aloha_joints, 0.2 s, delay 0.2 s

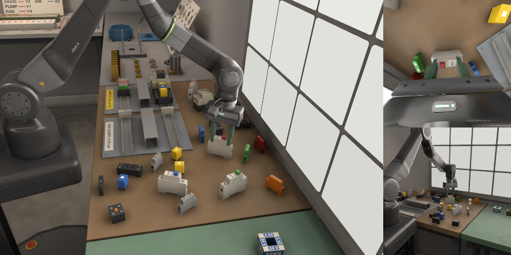R joints 15 52 73 0 56 -57, 599 -215 911, 0 0 -100, -67 75 0, 44. Torso joints 493. Base. Camera 135 -936 1494, 37 76 -54, 90 -43 3
[0.267, 0.901, 1.266, 0.001, 0.976, -0.996, 0.40, 0.493, 0.000, 0.000, 0.000]

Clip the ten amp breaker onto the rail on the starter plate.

[0.257, 0.851, 1.266, 0.002, 1.026, -0.925, 0.31, 0.493, 0.000, 0.000, 0.000]
